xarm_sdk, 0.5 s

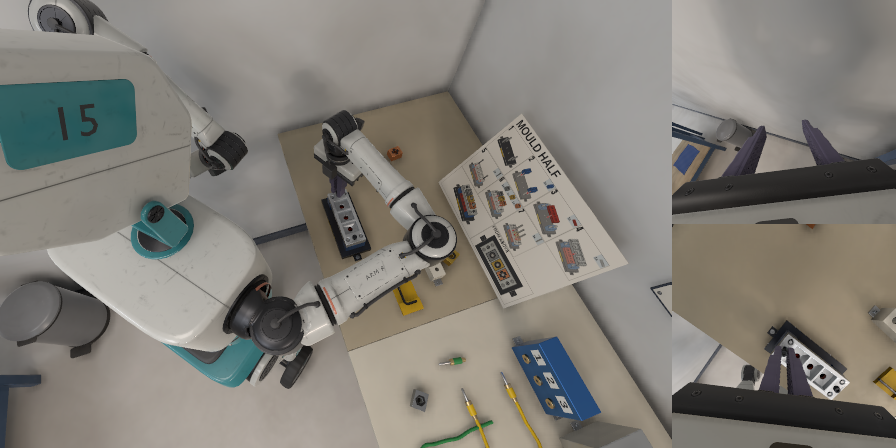R 447 -118 974, 0 0 -100, -17 -98 0, 11. L 274 227 1066, 1 73 -69, 96 -21 -20, 67. Base. Camera 34 -355 1780, 36 21 -91, 52 -85 1
right.set_servo_cartesian([447.4, -117.7, 974.3, -179.9, -0.1, -9.9])
right.set_gripper_position(70)
left.set_servo_cartesian([274.4, 227.2, 1065.8, -163.5, -44.2, 65.9])
left.set_gripper_position(443)
base.move(0.0, 0.0, 0.0)

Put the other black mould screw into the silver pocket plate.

right.set_servo_cartesian([446.8, -116.8, 971.1, -179.7, 0.2, -9.9])
right.set_gripper_position(1)
left.set_servo_cartesian([274.2, 227.3, 1065.8, -163.5, -44.2, 65.9])
